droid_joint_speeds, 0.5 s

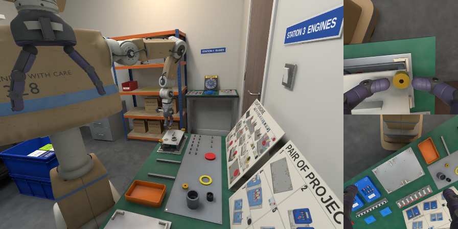R joints 134 -10 -91 85 -84 43 98, 284 10 1228, 0 0 -100, 0 100 0, 126, tips 0 -74 146, 0 74 147. L joints -5 99 -108 109 24 -9 23, -65 555 848, 0 0 -100, -49 87 0, 29, tips 0 23 130, 0 -22 130. Torso joints 605. Base. Camera 674 -28 1287, -72 60 -34, 66 75 -7

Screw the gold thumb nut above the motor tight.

[0.00, 0.00, 0.00, 0.00, 0.00, 0.00, 0.00, 0.00, 0.000, 0.000, 0.000, 0.000, 0.000, 0.000, 0.09, 0.01, -0.06, 0.00, -0.04, 0.00, 2.09, 0.77, 0.000, 0.000, 0.000, 0.000, 0.000, 0.000, 0.000, 0.000, 0.000, 0.000]
